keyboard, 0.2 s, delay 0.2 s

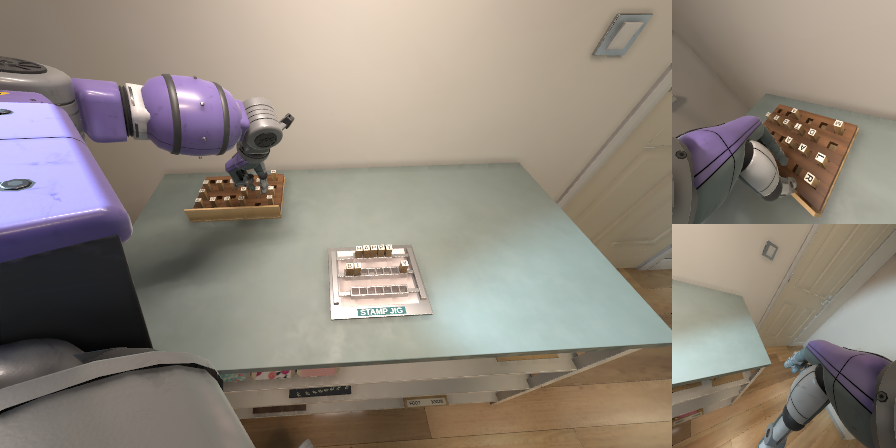R 435 210 -23, 0 100 0, 72 0 69, 96, tips 15 -12 123, 21 106 124, 4 106 125, -13 107 122. L -201 435 526, 13 99 3, 89 -10 -43, 10, tips 15 -29 124, 15 -65 126, 7 -43 74, -10 -40 66. Base. Head 46 47. Camera 527, 0 74 68, 100 0 0

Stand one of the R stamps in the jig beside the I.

L> a32 f10 w27 k1 q10 j2
